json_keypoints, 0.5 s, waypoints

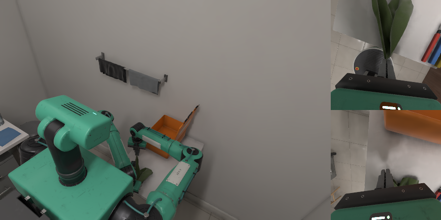R 534 102 61, -1 0 -100, 39 -92 0, 2. L 312 -25 57, 19 2 -98, 21 -98 2, 2. Base. Camera -135 -372 1063, 72 34 -61, 49 -86 10
{"right": {"points": [535.0, 102.9, 180.6, 529.8, 112.5, 60.6, 538.4, 92.2, 60.6]}, "left": {"points": [289.4, -27.4, 174.3, 314.7, -35.5, 56.7, 310.1, -14.1, 56.3]}, "base": [0.0, 0.0, 0.000]}

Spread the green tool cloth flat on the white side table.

{"right": {"points": [539.0, 98.1, 186.0, 534.1, 108.9, 66.1, 543.2, 87.0, 66.0]}, "left": {"points": [289.5, -25.9, 179.7, 313.4, -33.6, 62.0, 309.3, -14.0, 61.6]}, "base": [0.0, -0.2, 0.000]}
